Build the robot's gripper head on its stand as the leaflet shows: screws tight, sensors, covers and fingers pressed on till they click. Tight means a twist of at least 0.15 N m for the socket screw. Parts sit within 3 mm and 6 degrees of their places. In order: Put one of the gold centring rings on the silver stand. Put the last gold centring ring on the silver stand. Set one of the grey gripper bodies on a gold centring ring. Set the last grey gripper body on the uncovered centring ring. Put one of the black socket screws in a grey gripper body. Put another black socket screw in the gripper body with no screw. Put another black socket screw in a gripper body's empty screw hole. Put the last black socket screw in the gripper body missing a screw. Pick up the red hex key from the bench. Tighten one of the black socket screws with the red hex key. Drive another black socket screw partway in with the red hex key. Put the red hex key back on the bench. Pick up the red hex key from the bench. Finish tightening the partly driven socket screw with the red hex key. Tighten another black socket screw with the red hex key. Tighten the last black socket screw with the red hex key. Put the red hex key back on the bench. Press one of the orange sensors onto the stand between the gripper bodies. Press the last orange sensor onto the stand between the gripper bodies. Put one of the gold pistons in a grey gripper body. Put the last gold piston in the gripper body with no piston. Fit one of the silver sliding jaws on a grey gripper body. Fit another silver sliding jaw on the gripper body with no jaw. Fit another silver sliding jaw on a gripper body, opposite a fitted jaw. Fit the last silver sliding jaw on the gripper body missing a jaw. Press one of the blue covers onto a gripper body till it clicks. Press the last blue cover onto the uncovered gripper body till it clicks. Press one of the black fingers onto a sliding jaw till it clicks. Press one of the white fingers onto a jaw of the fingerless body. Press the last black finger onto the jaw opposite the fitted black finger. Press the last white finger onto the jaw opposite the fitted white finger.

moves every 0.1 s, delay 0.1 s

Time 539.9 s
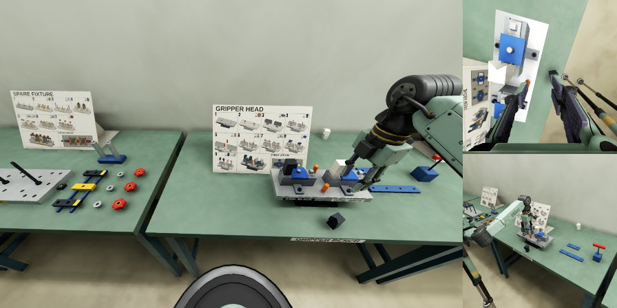C541 R587590315501600500524500403044e584552226 E501541

R497543478500492500500e500520474
R497536482500494500500
R498525488499496501500
R499515492499497501500
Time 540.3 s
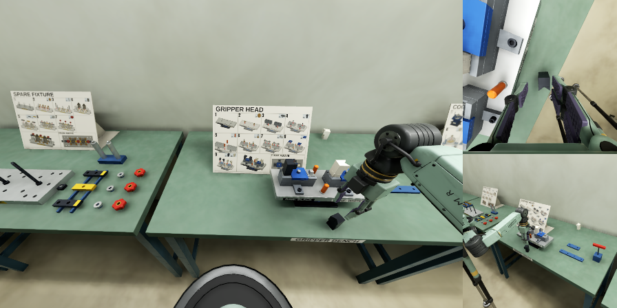C541 R586608307500600500534500406044e584560217 E501541

R499506497
R500502499
hold
hold
R500504500
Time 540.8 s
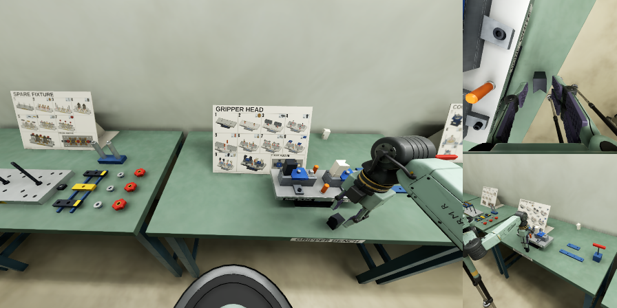C541 R586611305500600500536500407044e584561216 E501541

R500509500500499500500
R500513500
R500515500
R500515500
